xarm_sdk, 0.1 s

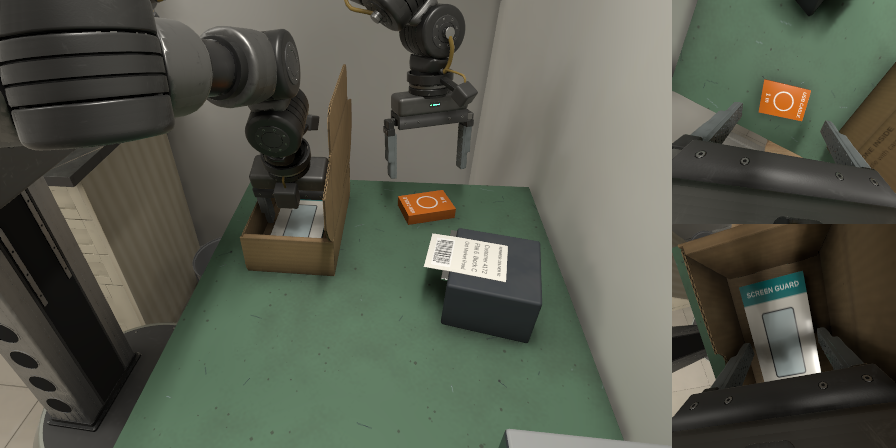R 495 8 30, -1 29 -96, 100 3 0, 89. L 698 98 87, 6 -15 -99, -94 -35 0, 110. Base. Camera 663 -566 474, -15 78 -61, 99 16 -3
right.set_servo_cartesian([494.9, 7.8, 30.5, -180.0, -16.6, 91.7])
right.set_gripper_position(690)
left.set_servo_cartesian([697.6, 97.6, 86.7, -179.8, -9.3, -69.7])
left.set_gripper_position(850)
base.move(0.0, 0.0, 0.0)

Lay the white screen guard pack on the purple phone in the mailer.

right.set_servo_cartesian([495.2, 7.8, 29.0, -180.2, -16.6, 91.7])
right.set_gripper_position(744)
